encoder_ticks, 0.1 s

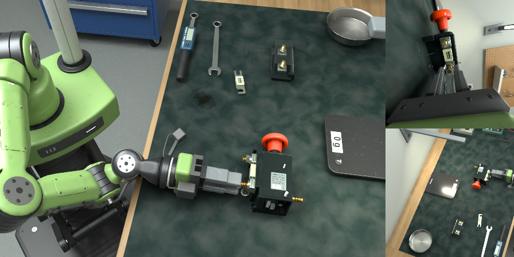R joints 28 92 49 123 -50 -42 -27, 481 251 954, 71 70 -8, 5 6 100, 24. Torso joints 226. Camera 739 -54 1672, -47 36 -80, 60 80 0
2365,3098,2609,3443,1479,1571,1743,24,226

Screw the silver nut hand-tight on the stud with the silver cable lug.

2364,3096,2610,3443,1481,1569,1744,14,226
